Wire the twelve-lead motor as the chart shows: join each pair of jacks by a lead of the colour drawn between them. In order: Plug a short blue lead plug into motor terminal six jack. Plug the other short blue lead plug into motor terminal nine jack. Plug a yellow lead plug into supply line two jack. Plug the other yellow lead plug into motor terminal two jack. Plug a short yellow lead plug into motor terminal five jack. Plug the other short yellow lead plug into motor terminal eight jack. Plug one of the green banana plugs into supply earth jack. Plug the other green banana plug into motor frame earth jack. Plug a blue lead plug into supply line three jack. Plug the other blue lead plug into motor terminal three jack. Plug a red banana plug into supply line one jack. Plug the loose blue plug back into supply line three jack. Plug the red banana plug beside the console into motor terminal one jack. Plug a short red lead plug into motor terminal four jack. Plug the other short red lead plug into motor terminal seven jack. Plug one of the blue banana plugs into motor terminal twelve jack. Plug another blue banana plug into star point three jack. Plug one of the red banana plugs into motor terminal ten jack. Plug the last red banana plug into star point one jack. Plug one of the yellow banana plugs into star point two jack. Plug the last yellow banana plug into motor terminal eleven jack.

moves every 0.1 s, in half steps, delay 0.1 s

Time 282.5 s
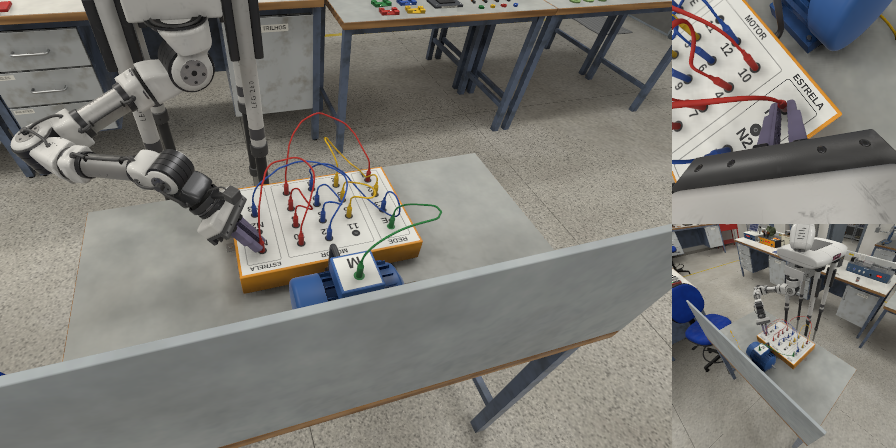C548 R467671385563577491485500401011e347642424

R497514500
R497520500
R497524500
R497526500
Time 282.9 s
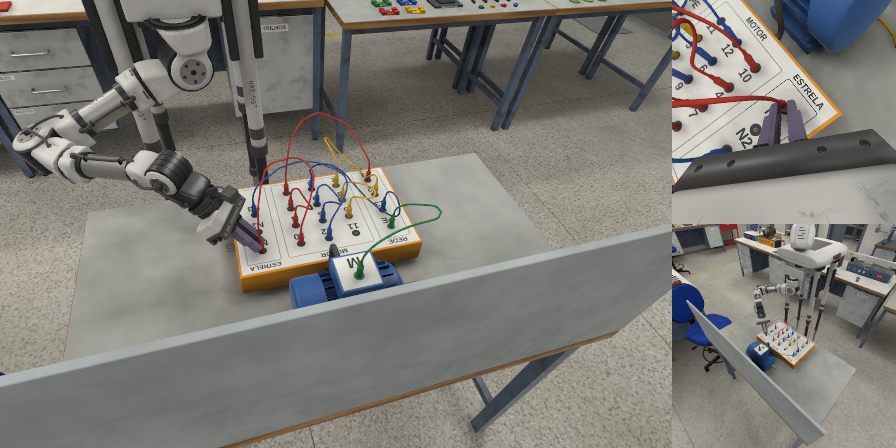C548 R467671385565575490485500401011e347644426

hold
R497526500503500506500
hold
hold
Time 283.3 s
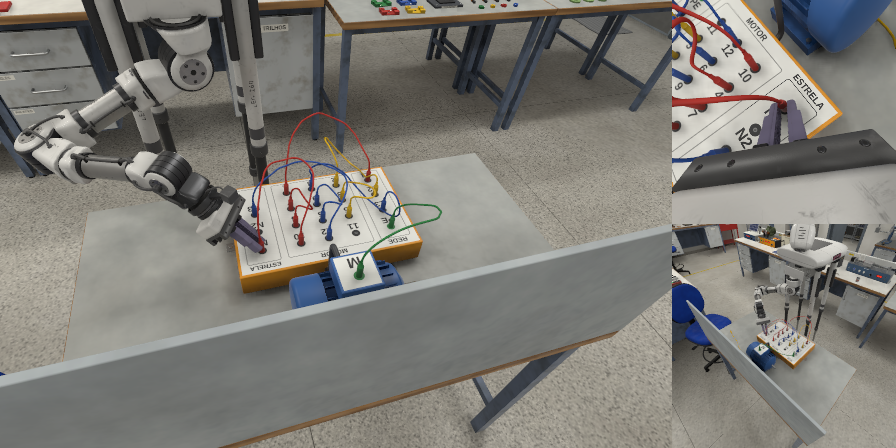C548 R467672385566574490485500401011e347645426

R497524500
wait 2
R497510500
R496496501
R496494501e500478489
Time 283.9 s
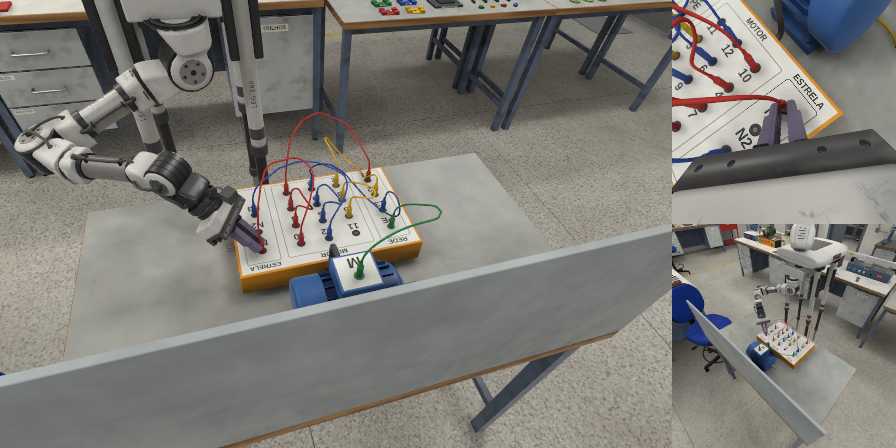C548 R467672385565575490485500401011e347645426

hold
hold
hold
R499498501
hold
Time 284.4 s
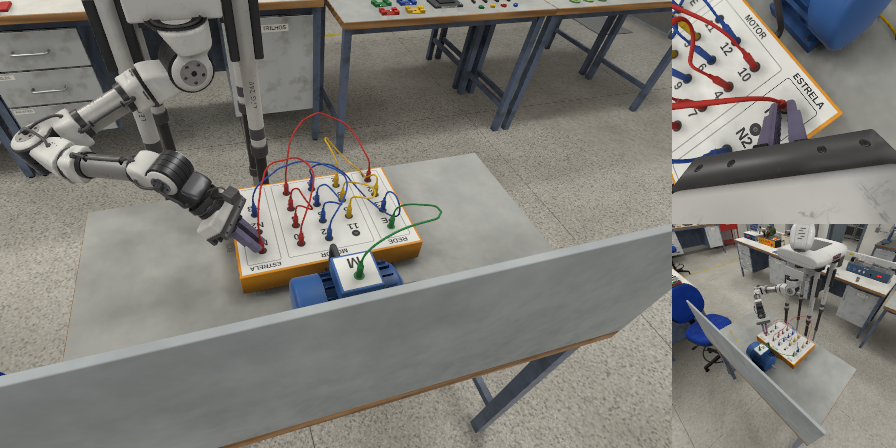C548 R467672385564576490485500401011e347643425

hold
hold
R500500500
hold
hold
hold
R500500500500500500519
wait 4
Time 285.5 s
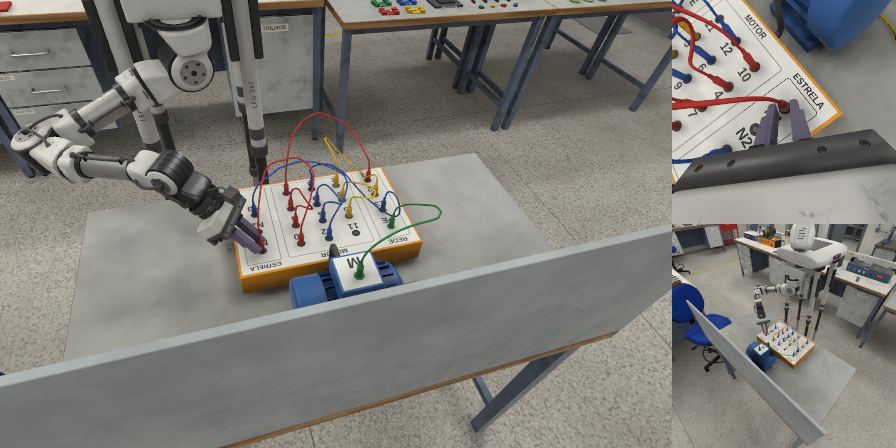C548 R467672385564577490485500401024e347643425

hold
R497494500
R486472503
R472446503
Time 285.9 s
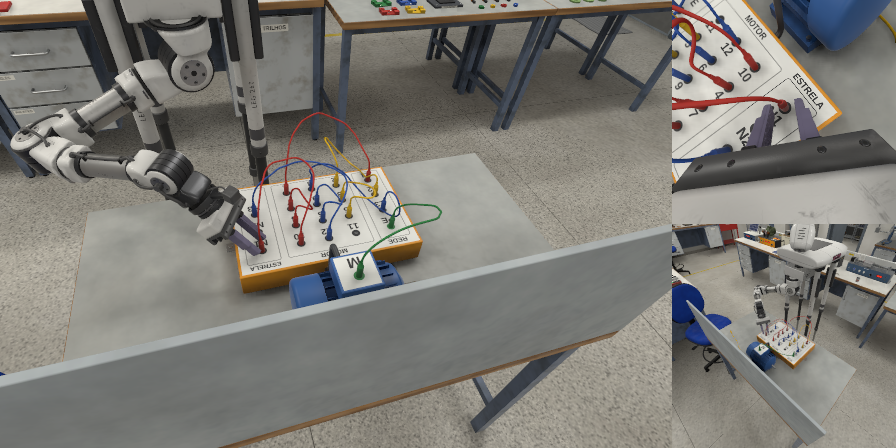C548 R467671385564577490485500401030e347642425

R453426493501500507500
R439426478503498517500e484424496
R433452454504496533500
R434486436507496544500
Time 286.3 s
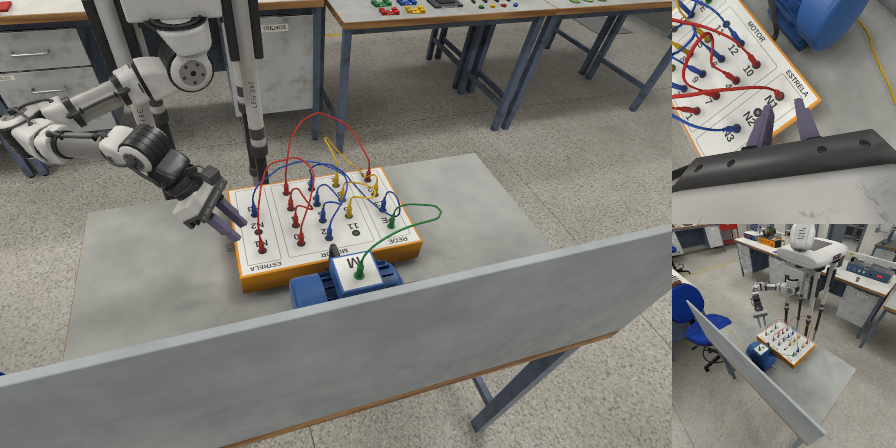C548 R457657382558581492485500401030e343634426

R443510427508496551500
R448518430508496554500
R453518435507496555500e560416441
R454520436508496557500e571420441
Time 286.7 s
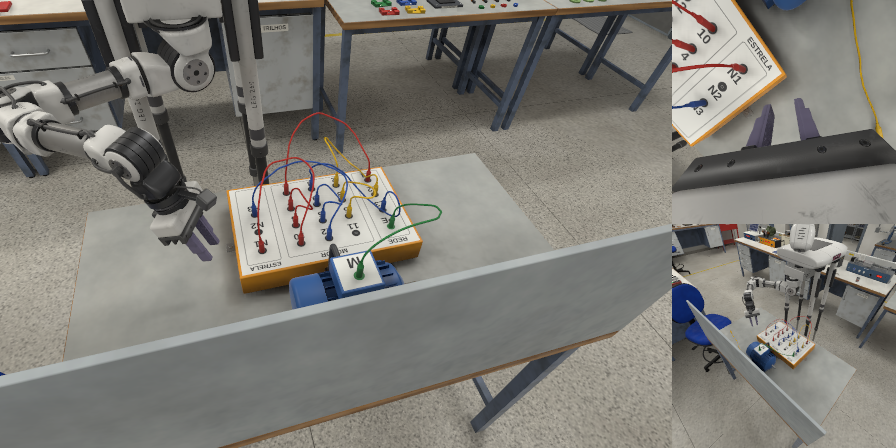C548 R445658368527596497488500401030e350617416

R457520439507496558500
R457520442507494558500
R457520442504494558500
R457520442504496558500
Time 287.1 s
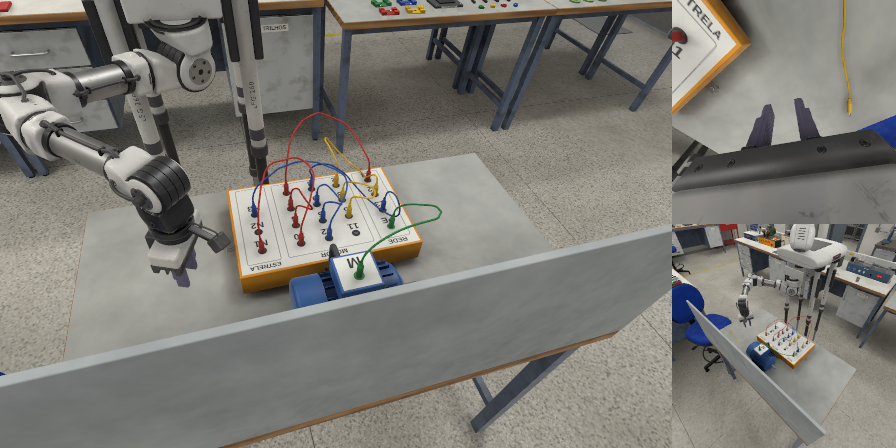C548 R436661356488599502491501400030e365603405

R457520442504496558500e588478458
R455522440504494558500e595474463
R452524437502494557500e599476467
R450526434502494557500e598500468
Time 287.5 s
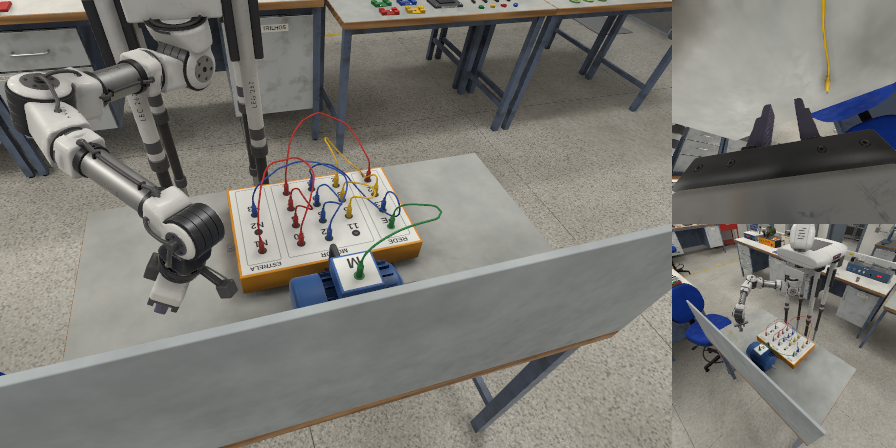C548 R428665344450587504494501400030e382598396

R447532432501496555500e589528471
R444540432501496552500e584546474
R448550439500496542500
R454554450500496531500
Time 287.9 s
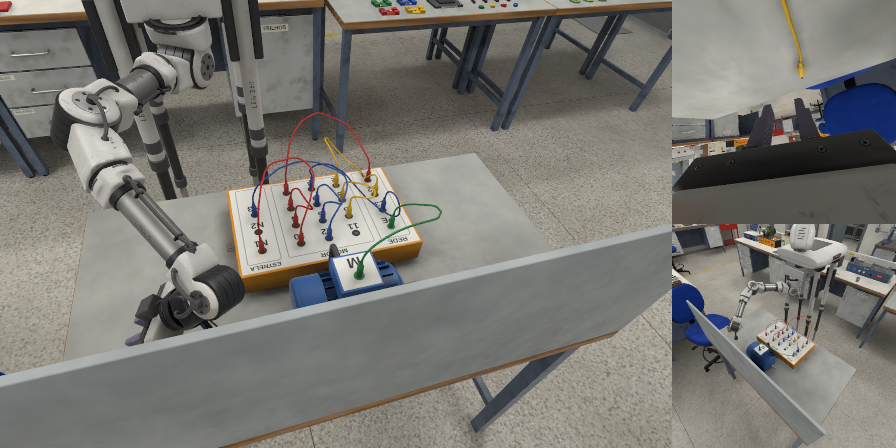C548 R417670330423563503496500400030e401601390

R468554470501496518500
R480548486
R493532496500498503500
hold
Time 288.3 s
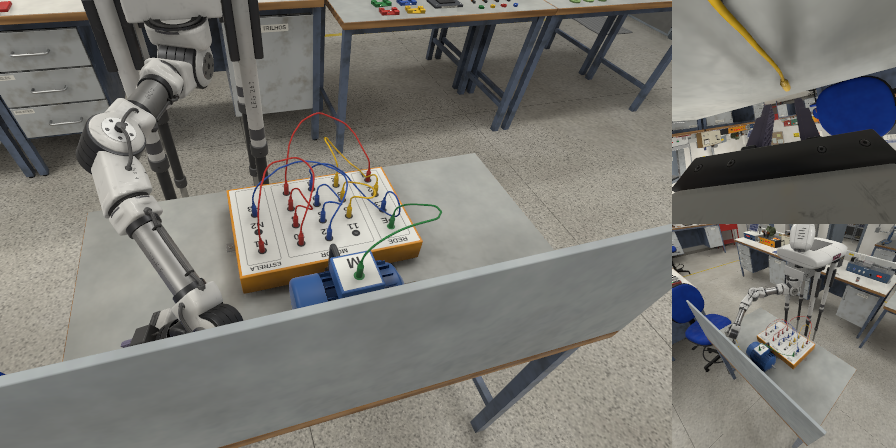C548 R412679325416554502498501400030e408611388

hold
hold
hold
R493514493499494499494
R486528489499490499500
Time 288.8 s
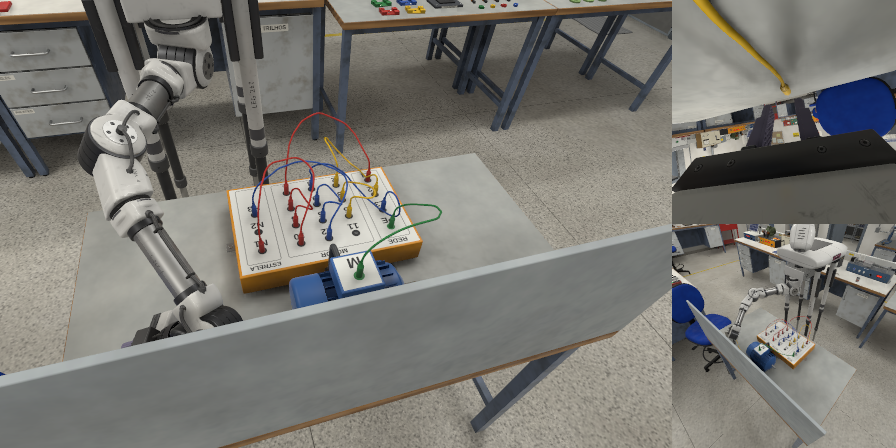C548 R412680325416554502498500400030e408612388

R482536490
R487532496500496500500
R493520499
hold
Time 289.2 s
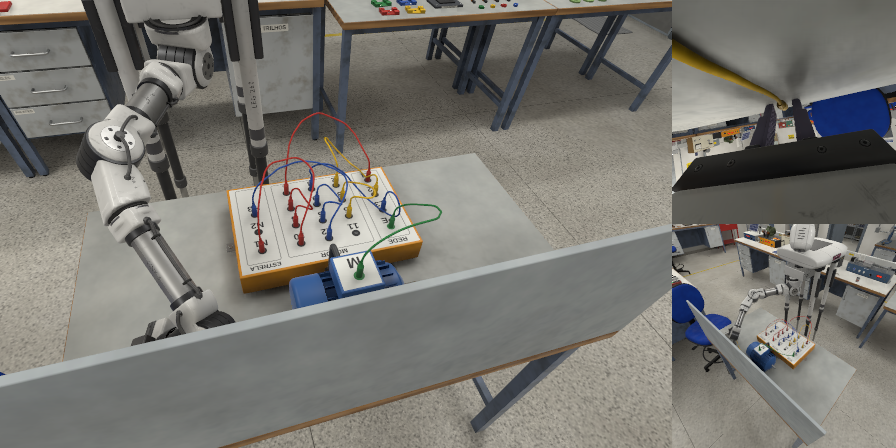C548 R409686323416554498503500400023e407615388

R497506500500500500476
hold
R499506504
hold
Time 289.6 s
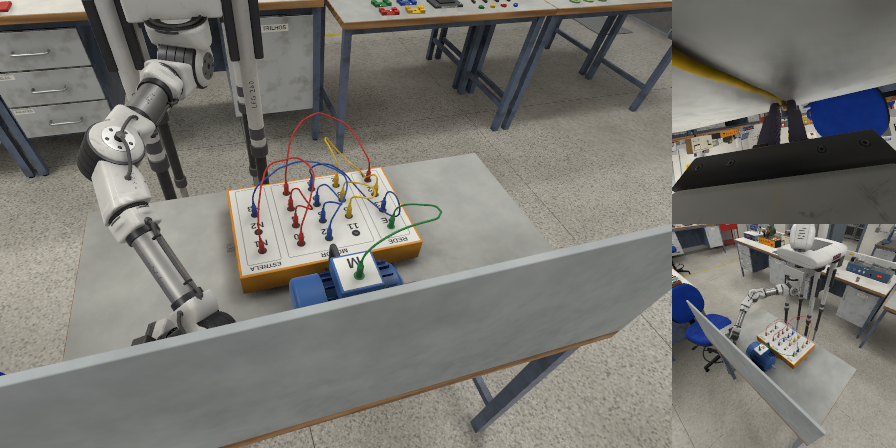C548 R409686323416554497503499400011e407615388

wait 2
R497478508e491474503
R491448520501500499500
R477426548500500494500
R461430583502500487500
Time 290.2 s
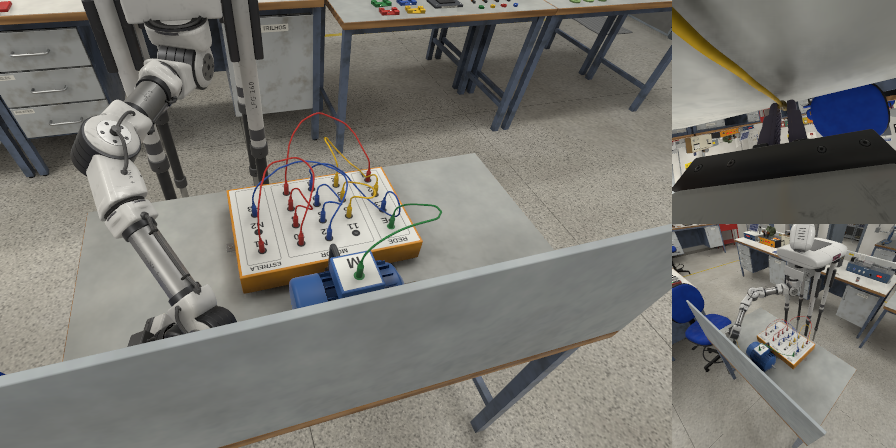C548 R408682324416554497503499400011e404611389

R448446607500500480500e378406550
R445462618502500476500
R444474623500502472500
R444478623502500467500e372440595
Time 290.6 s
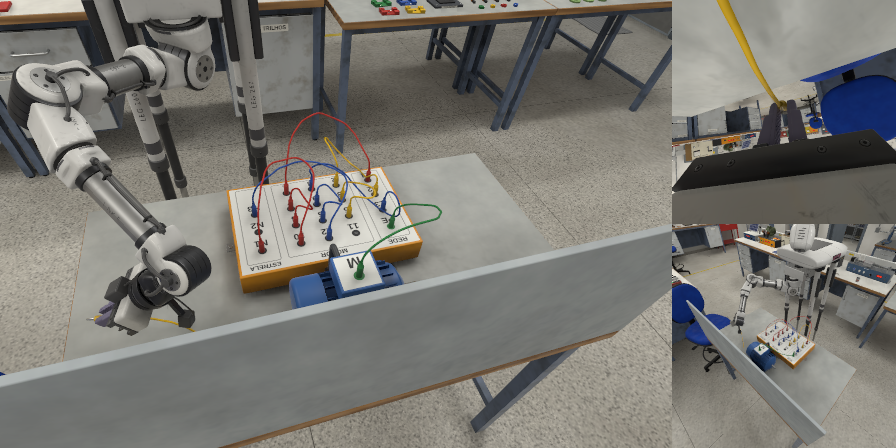C548 R399671343423564496504499400011e382593398

R439478621502500465500e367456613
R441478620503500463500e362482630
R442478621503500460500e359520647
R449474617503498458500e370530664
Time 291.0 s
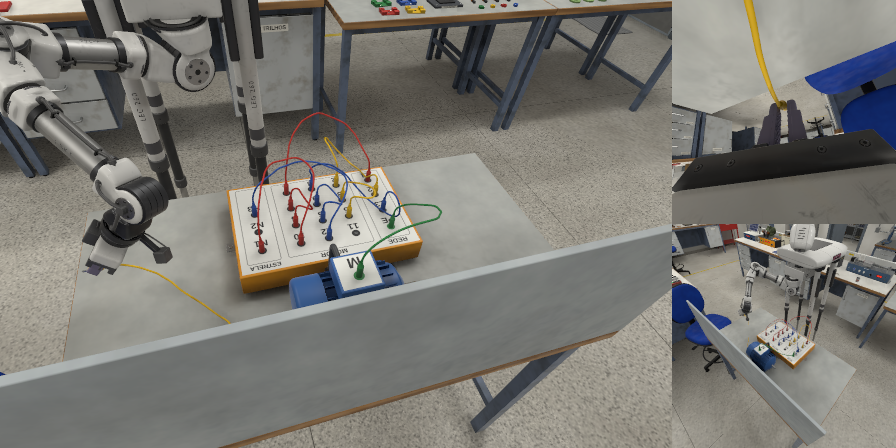C548 R387667367440580496505499400011e355584419

R474460613502498456500
R508446602502498456500
R547438571503498455500
R579434537505498453500e483514542
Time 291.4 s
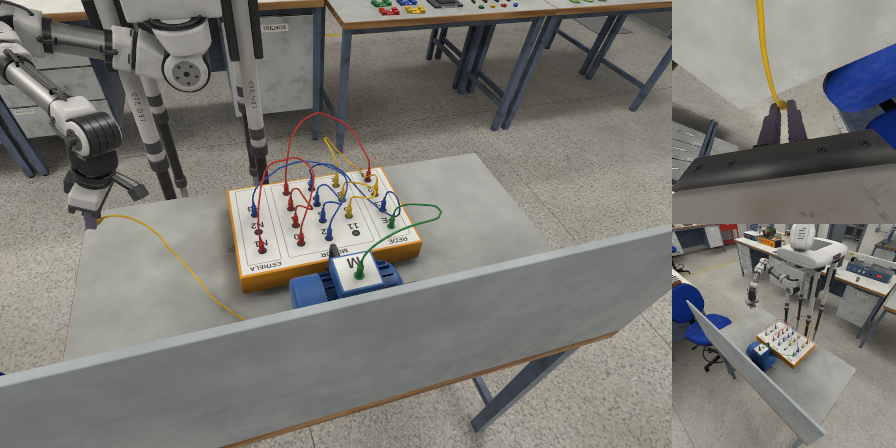C548 R382659390466594497506499400011e334588450

R597434511505498453500
R603434500505498453500
R605436492505496453500e502526467
R605436490503496455500e506522460
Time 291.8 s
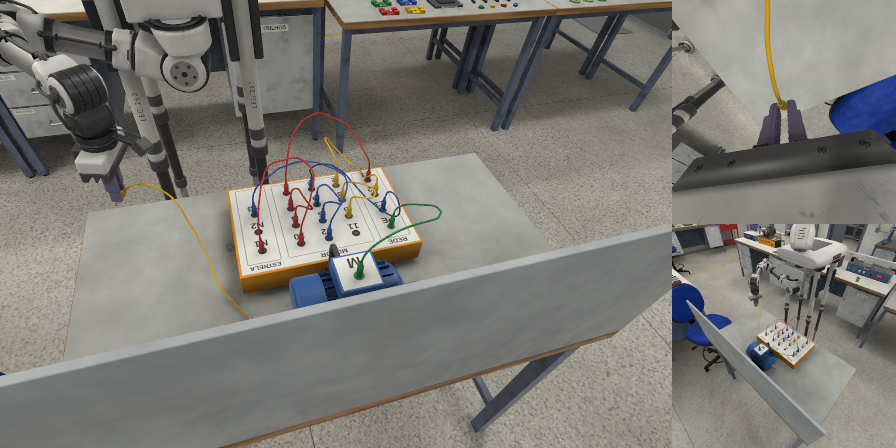C548 R399647395496600500507500400011e332592454

R608442492503498458500e509522455
R610450495503498458500e513524451
R615468497503498460500e516528445
R617490497503498463500e519536439
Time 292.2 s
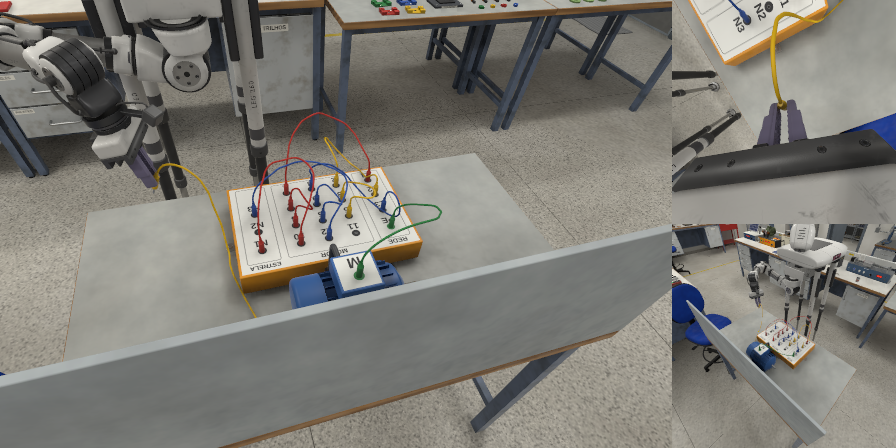C548 R420635394525597502509500400011e334595446

R616522501503498466500e520544441
R612552505505498470500e517558444
R603576508503498475500e517562449
R593586509502498479500e523558452
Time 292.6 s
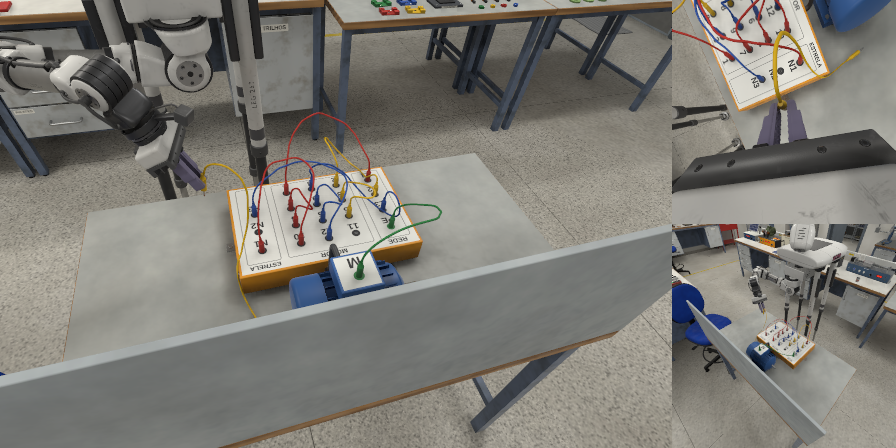C548 R443638394546589506510501401011e338604434

R576588509
R561582508500500494500
R542570506
R524554504
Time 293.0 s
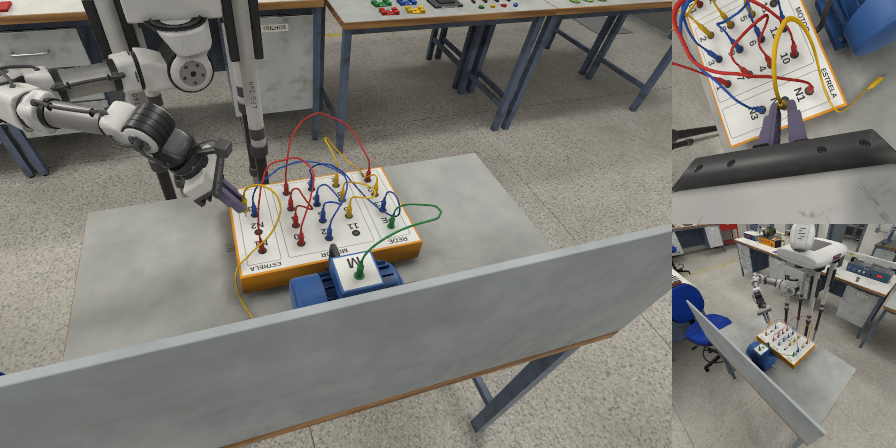C548 R460655396554584507512501401011e343613424

R510530502e504508493
Re501494499
R500502500
hold
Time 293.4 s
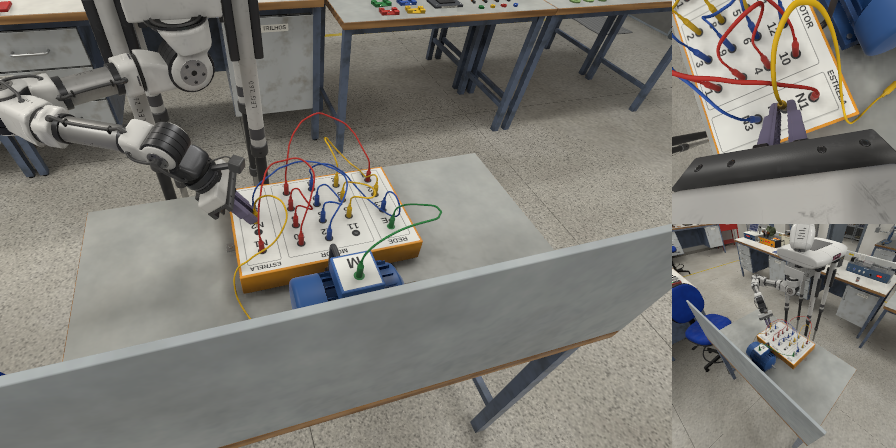C548 R463662397555584507511501401011e345616422

hold
hold
hold
hold
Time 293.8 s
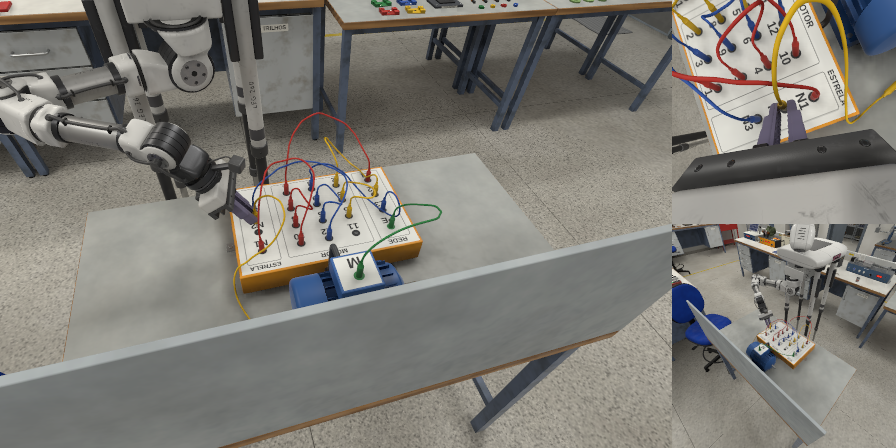C548 R463662397554584507511501401011e345615422

hold
hold
hold
hold
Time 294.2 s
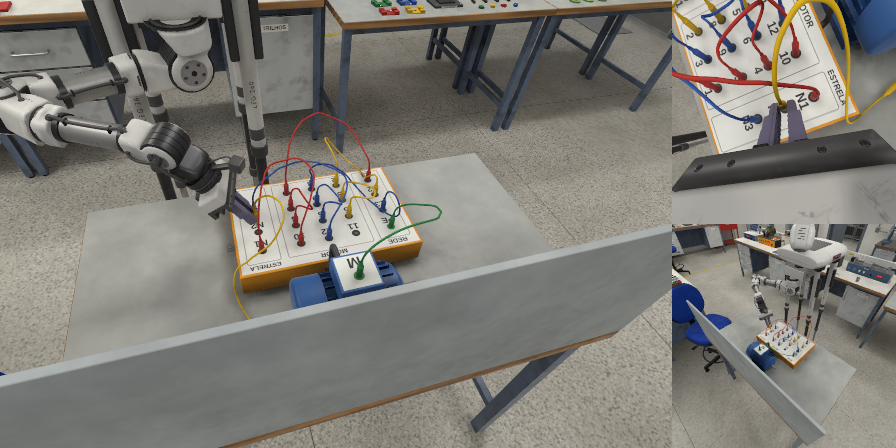C548 R463662397554584507511501401011e345615422

R500504503
R500508503
R500512503
R500512503
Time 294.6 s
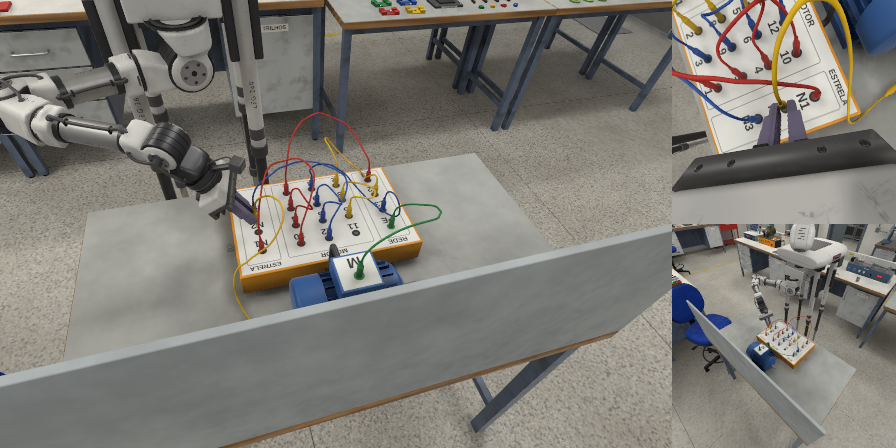C548 R463663397554584507511501401011e345616422

R500512503
R500512503
R500512503
R500512503
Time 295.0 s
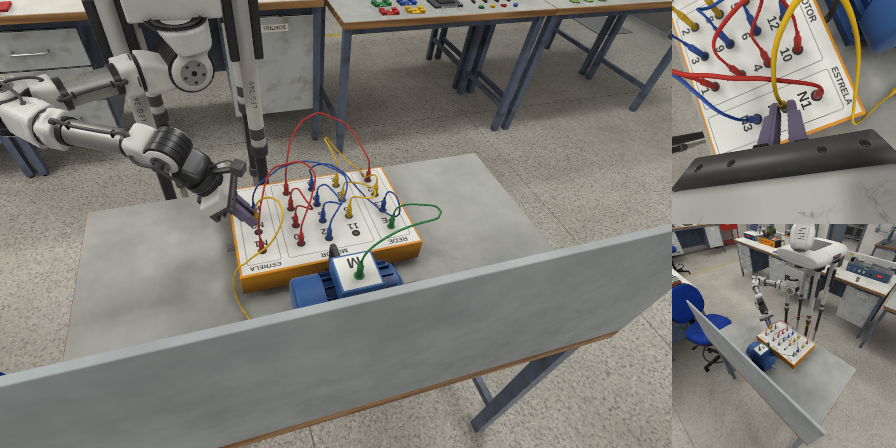C548 R463665398554584507512501401011e344617422

R499512501
R500512500
R500512500
R500514500
